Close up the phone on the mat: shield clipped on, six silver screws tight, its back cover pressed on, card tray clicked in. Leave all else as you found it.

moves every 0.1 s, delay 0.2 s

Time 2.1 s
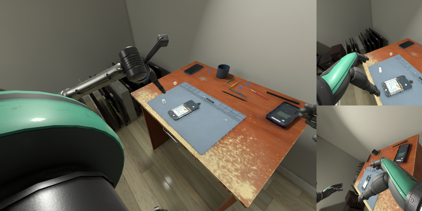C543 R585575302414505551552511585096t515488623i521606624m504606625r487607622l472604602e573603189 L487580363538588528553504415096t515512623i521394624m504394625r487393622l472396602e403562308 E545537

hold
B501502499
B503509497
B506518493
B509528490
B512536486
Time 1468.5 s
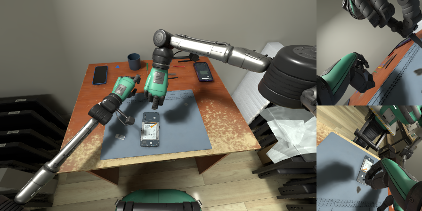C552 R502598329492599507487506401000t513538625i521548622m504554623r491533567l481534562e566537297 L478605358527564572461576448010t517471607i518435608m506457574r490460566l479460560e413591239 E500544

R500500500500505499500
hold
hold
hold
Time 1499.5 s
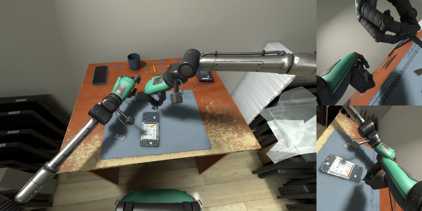C552 R500599328509600505406506533000t513538625i521548622m504554622r491533567l481534562e594528288 L478605358527564572461576448010t517471607i518435608m506457574r490460566l479460560e413591239 E500544

R499501501500520500500
R499501501500519500500
R500501501500519499500
R500501501500519499500
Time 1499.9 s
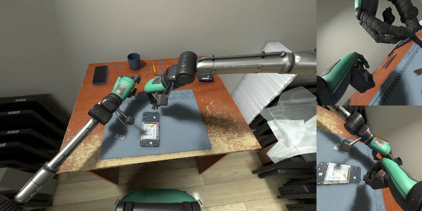C552 R500599328510600502416507555000t513538625i521548622m504554622r491533567l481534562e593526289 L478605358527564572461576448010t517471607i518435608m506457574r490460566l479460560e413591239 E500544

R499501500500517500500
R499501500500513500500
R500501500500508500500
hold
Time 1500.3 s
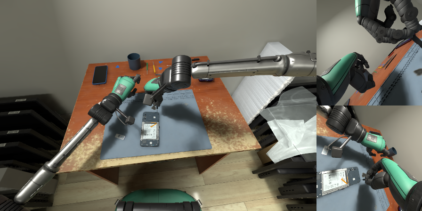C552 R499599329510600500433507574000t513538625i521548622m504554622r491533567l481534562e591528290 L478605358527564572461576448010t517471607i518435608m506457574r490460566l479460560e413591239 E500544

hold
hold
R500501500499504499500e496497502
R500501500499509499500
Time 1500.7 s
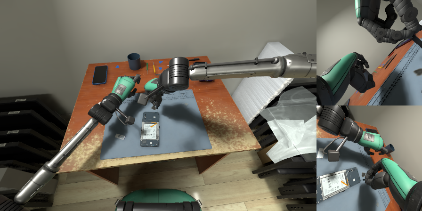C552 R499599329510600500436506576000t513538625i521548622m504554622r491533567l481534562e591528290 L478605358527564572461576448010t517471607i518435608m506457574r490460566l479460560e413591239 E500544

R500501501500514500500
R500501501500517500500
R500501501500519500500
R500501501499520499500
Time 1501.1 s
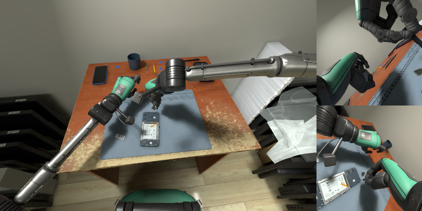C552 R499599329510600498450507586000t513538625i521548622m504554622r491533567l481534562e588528291 L478605358527564572461576448010t517471607i518435608m506457574r490460566l479460560e413591239 E500544

R500501501499520499500
R500501501499519499500e485500506
R500501501500519500500
R500501501500520500500
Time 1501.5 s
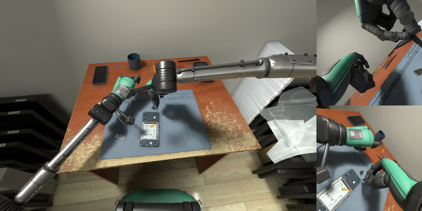C552 R499599330509599495475508596000t513538625i521548622m504554622r491533567l481534562e583529293 L478605358527564572461576448010t517471607i518435608m506457574r490460566l479460560e413591239 E500544

R501501501500520499500
R500501501499519499500
R501501501499516499500
R500501500499513500500
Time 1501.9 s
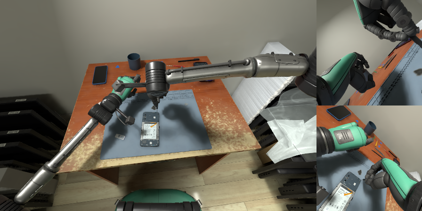C552 R499599330507599493501507600000t513538625i521548622m504554622r491533567l481534562e578530295 L478605358527564572461576448010t517471607i518435608m506457574r490460566l479460560e413591239 E500544

hold
R500501499500503500500
hold
hold
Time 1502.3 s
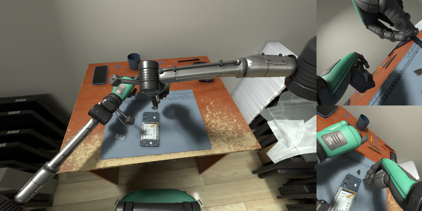C552 R499599330506599492513507599000t513538625i521548622m504554622r491533567l481534562e576531296 L478605358527564572461576448010t517471607i518435608m506457574r490460566l479460560e413591239 E500544

hold
R501501500499504499500
R501501501499509499500e492499502
R500501501499514500500
R500501500499517500500
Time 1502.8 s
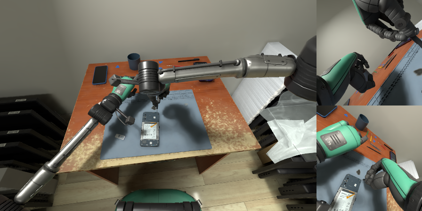C552 R500599330506599492517507598000t513538625i521548622m504554622r491533567l481534562e574531296 L478605358527564572461576448010t517471607i518435608m506457574r490460566l479460560e413591239 E500544

R501502500499519499500
R501502500499519499500
R501501500499520499500
R501501500499520500500
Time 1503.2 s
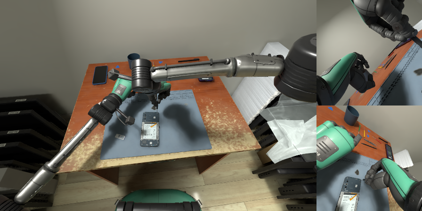C552 R500599331504599490540507591000t513538625i521548622m504554622r491533567l481534562e569533297 L478605358527564572461576448010t517471607i518435608m506457574r490460566l479460560e413591239 E500544

R501501500499519500500e487503501
R501501500499519500500
R501501500499519499500
R501502500499519499500
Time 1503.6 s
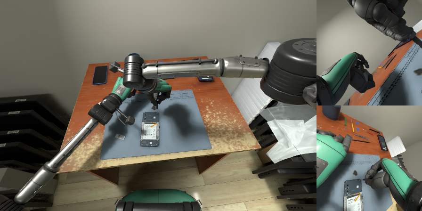C552 R500599331501599489562508578000t513538625i521548622m504554622r491533567l481534562e564535298 L478605359527564572461576448010t517471607i518435608m506457574r490460566l479460560e413591239 E500544

R501502500499519499500e488500501
R501501500499519500500e488494502
R501501500500519500500e488490502
R502501500500519500500e488491501
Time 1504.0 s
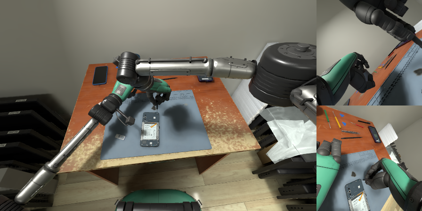C552 R500599332498599489583508556000t513538625i521548622m504554622r491533567l481534562e559535298 L478605359527564572461576448010t517471607i518435608m506457574r490460566l479460560e413591239 E500544

R501501499499517500500
R501501499499513500500e492496500
R500502499499507500500
R500501500
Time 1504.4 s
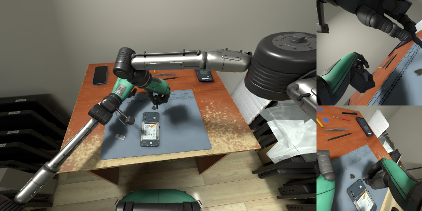C552 R501599332496599490593508537000t513538625i521548622m504554622r491533567l481534562e556533298 L478605359527564572461576448010t517471607i518435608m506457574r490460566l479460560e413591239 E500544

hold
hold
R500500500499501500500
R500499500
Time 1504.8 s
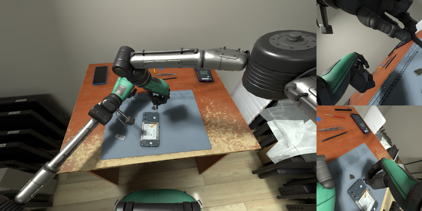C552 R501599332496599490594507533000t513538625i521548622m504554622r491533567l481534562e555532298 L478605359527564572461576448010t517471607i518435608m506457574r490460566l479460560e413591239 E500544

R500498499500497500500
R499498499500491500500
R499498500500481501500
R498498499500470501500e514488501
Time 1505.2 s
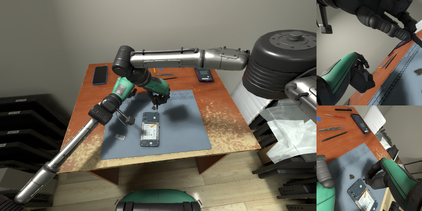C552 R501599332496599489593507537000t513538625i521548622m504554623r491533567l481534562e556531298 L478605359527564572461576448010t517471607i518435608m506457574r490460566l479460560e413591239 E500544

R498498499501456501500
R497499498501447500500
R497499497500442500500e536484495
R498500496500441500500
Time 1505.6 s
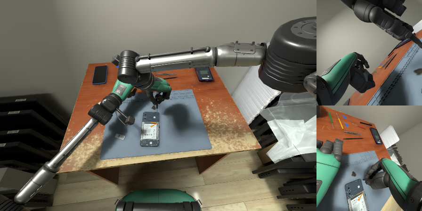C553 R500598331503599489551508586000t513538625i521548622m504554623r491533567l481534562e564526298 L478605358527564572461576448010t517471607i518435608m506457574r490460566l479460560e413591239 E500544

R499499496500441501500e542487490
R500500495500441501500e541491488
R500499496501441501500e539492486
R501499496501442501500e535494485
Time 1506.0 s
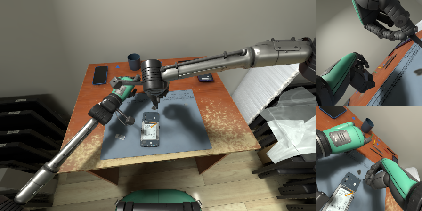C552 R499598330510599493482509598000t513538625i521548622m504554623r491533567l481534562e580521295 L478605358527564572461576448010t517471607i518435608m506457574r490460566l479460560e413591239 E500544

R502499496500447501500e524491488
R502499497499453501500e514490492
R502499499500458502500
R502499501500460502500
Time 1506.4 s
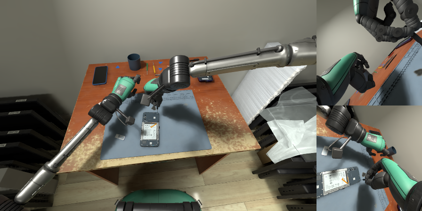C552 R500598328511599502416508553000t513538625i521548622m504554623r491533567l481534562e590518290 L478605358527564572461576448010t517471607i518435608m506457574r490460566l479460560e413591239 E500544

R502500500500461501500
R502500500500461501500e504532500
R503500500500456500500e499546501
R505501500500451500500
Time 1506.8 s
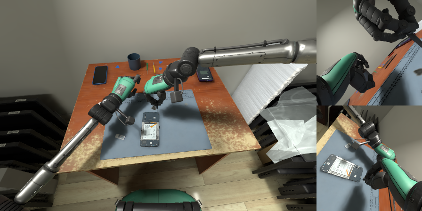C552 R500598328508599507401507509000t513538625i521548622m504554623r491533567l481534562e592524289 L478605358527564572461576448010t517471607i518435608m506457574r490460566l479460560e413591239 E500544

R504500500500446501500
R503500501500442501500
R502500502500440501500e456507516
R502500503501441500500
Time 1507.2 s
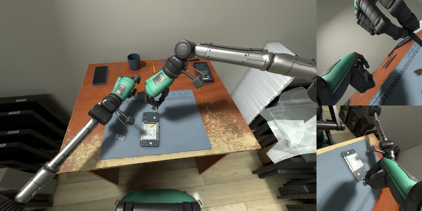C552 R502598328500600510419506441000t513538625i521548622m504554623r491533567l481534562e585537292 L478605358527564572461576448010t517471607i518435608m506457574r490460566l479460560e413591239 E500544

R502500503501448500500
R502500502501457499500
R502501502501475499500
R501501501501492499500
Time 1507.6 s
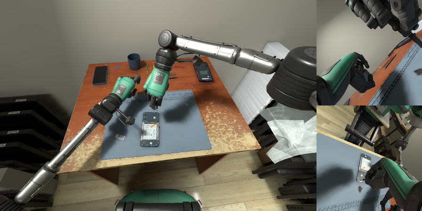C552 R502598329492599507483505402000t513538625i521548622m504554623r491533567l481534562e568538297 L478605358527564572461576448010t517471607i518435608m506457574r490460566l479460560e413591239 E500544

R501501501501503499500e501496501
R500501500501506499500
R500500500500505499500
hold
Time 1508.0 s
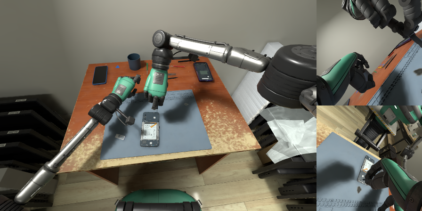C552 R503599330493599508482506402000t513538625i521548622m504554623r491533567l481534562e567536297 L478605358527564572461576448010t517471607i518435608m506457574r490460566l479460560e413591239 E500544

R500500500500501500500
hold
hold
R500499500500502500500
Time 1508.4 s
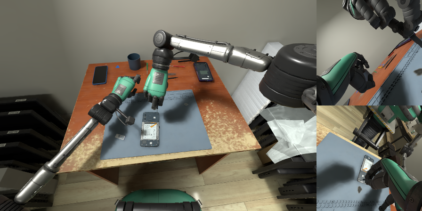C552 R503599329493599507480506402000t513538625i521548622m504554623r491533567l481534562e567537297 L478605358527564572461576448010t517471607i518435608m506457574r490460566l479460560e413591239 E500544

R500499500500503500500
R500500499500503500500
R500500499
hold
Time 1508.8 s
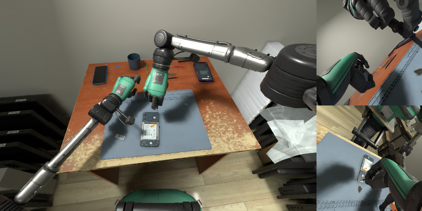C552 R503599329494600508477506403000t513538625i521548622m504554623r491533567l481534562e568537297 L478605358527564572461576448010t517471607i518435608m506457574r490460566l479460560e413591239 E500544

hold
R500499500500502500500
R500499500500503500500
R500500499500503500500
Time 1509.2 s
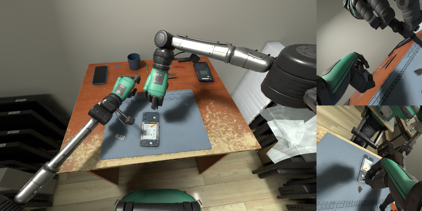C552 R503599329494600508475506403000t513538625i521548622m504554623r491533567l481534562e568537297 L478605358527564572461576448010t517471607i518435608m506457574r490460566l479460560e413591239 E500544

hold
R500500500
hold
hold
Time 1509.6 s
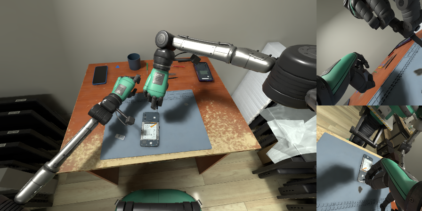C552 R502599329494600508473506404000t513538625i521548622m504554623r491533567l481534562e569537297 L478605358527564572461576448010t517471607i518435608m506457574r490460566l479460560e413591239 E500544

hold
hold
R500499500500502500500
R500499499500503500500
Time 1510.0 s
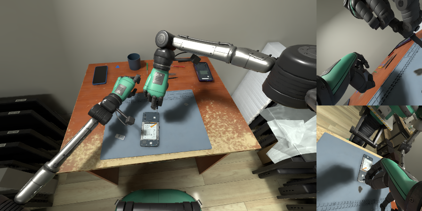C552 R503599329494600508473506404000t513538625i521548622m504554623r491533567l481534562e569537297 L478605358527564572461576448010t517471607i518435608m506457574r490460566l479460560e413591239 E500544

R500500499500503500500
hold
hold
hold
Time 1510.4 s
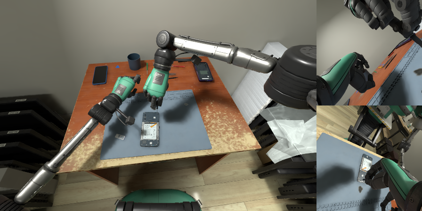C552 R503599329494600508470506405000t513538625i521548622m504554623r491533567l481534562e570537297 L478605358527564572461576448010t517471607i518435608m506457574r490460566l479460560e413591239 E500544

R500499500500502500500
R500499500500503500500
R500499500500503500500
hold
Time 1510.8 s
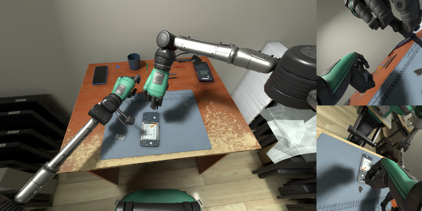C552 R503599329495600508468506406000t513538625i521548622m504554623r491533567l481534562e570537296 L478605358527564572461576448010t517471607i518435608m506457574r490460566l479460560e413591239 E500544

hold
R500500500500502500500
R500500500500504500500
hold
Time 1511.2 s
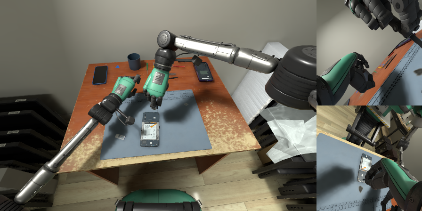C552 R502599329495600508466506406000t513538625i521548622m504554623r491533567l481534562e571537296 L478605358527564572461576448010t517471607i518435608m506457574r490460566l479460560e413591239 E500544

hold
hold
R500500499500502500500
R500500499500503500500
R500500499500503500500
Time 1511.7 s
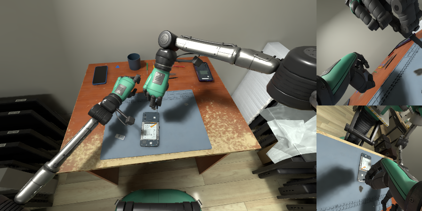C552 R502599329495600508463506407000t513538625i521548622m504554623r491533567l481534562e572537296 L478605358527564572461576448010t517471607i518435608m506457574r490460566l479460560e413591239 E500544

hold
hold
hold
R500499500500502500500
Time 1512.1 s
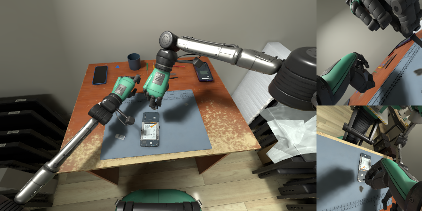C552 R502599329495600509460506409000t513538625i521548622m504554623r491533567l481534562e572537296 L478605358527564572461576448010t517471607i518435608m506457574r490460566l479460560e413591239 E500544

R500499500500503500500
R500500500500503500500
hold
hold
hold
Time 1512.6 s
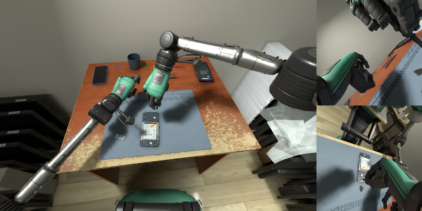C552 R502599329496600509457506410000t513538625i521548622m504554623r491533567l481534562e573538296 L478605358527564572461576448010t517471607i518435608m506457574r490460566l479460560e413591239 E500544

R500499500500502500500
R500499500500504500500
hold
R500500499
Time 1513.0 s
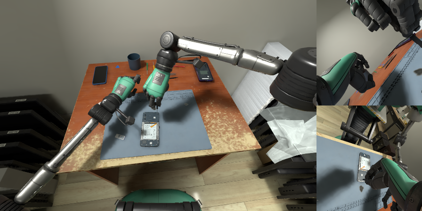C552 R502599329496600509455506411000t513538625i521548622m504554623r491533567l481534562e574538296 L478605358527564572461576448010t517471607i518435608m506457574r490460566l479460560e413591239 E500544

hold
hold
hold
R500499500500502500500
R500499500500504500500
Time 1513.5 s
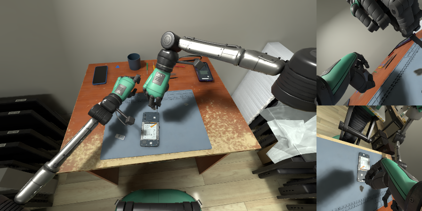C552 R502599329496600509454506412000t513538625i521548622m504554623r491533567l481534562e574538296 L478605358527564572461576448010t517471607i518435608m506457574r490460566l479460560e413591239 E500544

hold
hold
R499500500500502500500
R499500500500503500500
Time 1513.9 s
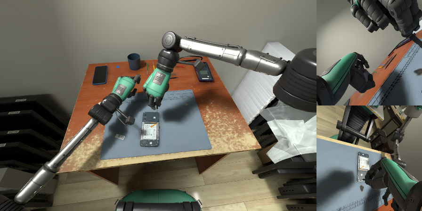C552 R502598329496600509450506413000t513538625i521548622m504554623r491533567l481534562e575538295 L478605358527564572461576448010t517471607i518435608m506457574r490460566l479460560e413591239 E500544

R500500499500503500500
hold
hold
hold
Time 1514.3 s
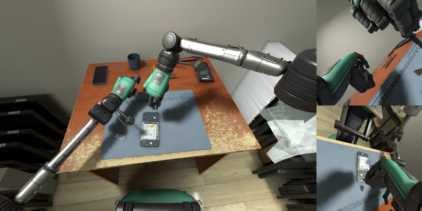C552 R502599329497600509448506415000t513538625i521548622m504554623r491533567l481534562e576538295 L478605358527564572461576448010t517471607i518435608m506457574r490460566l479460560e413591239 E500544

R500499500500502500500e501496500
R500499500500504500500
hold
hold
hold
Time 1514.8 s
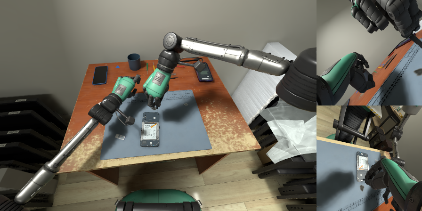C552 R502599329497600509445506417000t513538625i521548622m504554623r491533567l481534562e576537295 L478605358527564572461576448010t517471607i518435608m506457574r490460566l479460560e413591239 E500544

R499500500500502500500
R499500500500503500500
R500500500500503500500
hold
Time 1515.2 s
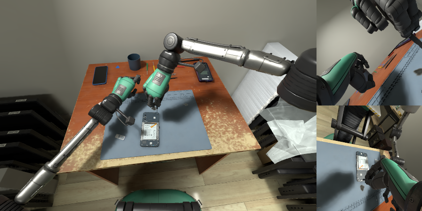C552 R502599329497600509443506418000t513538625i521548622m504554623r491533567l481534562e577537295 L478605359527564572461576448010t517471607i518435608m506457574r490460566l479460560e413591239 E500544

hold
hold
R500500499
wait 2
R500500500
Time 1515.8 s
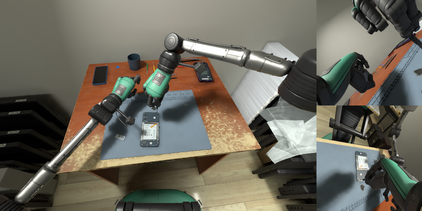C552 R502599329497600509442506419000t513538625i521548622m504554623r491533567l481534562e577537295 L478605359527564572461576448010t517471607i518435608m506457574r490460566l479460560e413591239 E500544

hold
hold
hold
R500499500
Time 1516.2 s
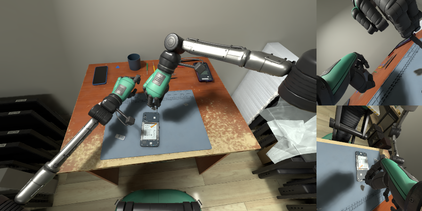C552 R502599329497600509442506419000t513538625i521548622m504554623r491533567l481534562e577538295 L478605359527564572461576448010t517471607i518435608m506457574r490460566l479460560e413591239 E500544

R500499500500501500500
R500499500500502500500
R500499499500503500500
R500500499500504500500
R500500500
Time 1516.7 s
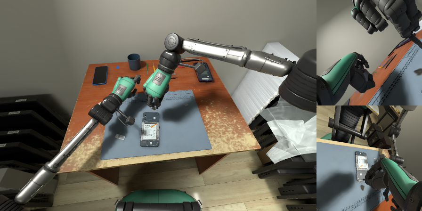C552 R502599329497600509440506420000t513538625i521548622m504554623r491533567l481534562e578537295 L478605359527564572461576448010t517471607i518435608m506457574r490460566l479460560e413591239 E500544

hold
hold
hold
R500500500500502500500
R500500499500504500500
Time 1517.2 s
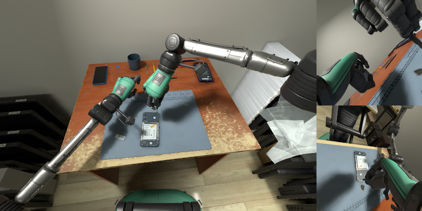C552 R502599329498600509438506422000t513538625i521548622m504554623r491533567l481534562e578538294 L478605359527564572461576448010t517471607i518435608m506457574r490460566l479460560e413591239 E500544

hold
hold
hold
hold
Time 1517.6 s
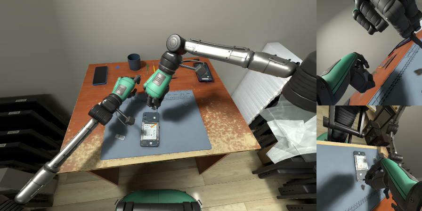C552 R502599329498600509435506424000t513538625i521548622m504554623r491533567l481534562e579538294 L478605359527564572461576448010t517471607i518435608m506457574r490460566l479460560e413591239 E500544

R500499500500502500500
R500499500500504500500
hold
hold
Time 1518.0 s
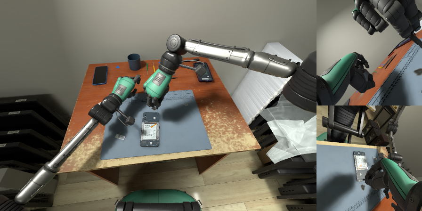C552 R502599329498600509433506426000t513538625i521548622m504554623r491533567l481534562e580538294 L478605359527564572461576448010t517471607i518435608m506457574r490460566l479460560e413591239 E500544

R500500500500502500500
R500500500500504500500
hold
hold
